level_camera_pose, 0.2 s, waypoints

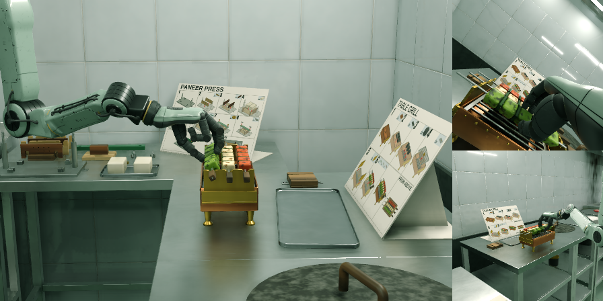R -48 370 1572, 49 87 1, 87 -49 2, 25, tips 19 33 148, 30 77 150, 8 78 150, -13 52 67. Base. Camera 529, 0 23 97, 100 1 0
R488592643549587501587451502025t500500500i500500500m500500500r500500500 B500500500

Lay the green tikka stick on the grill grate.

R488593643549587501587451502010t502525492i498486495m500490496
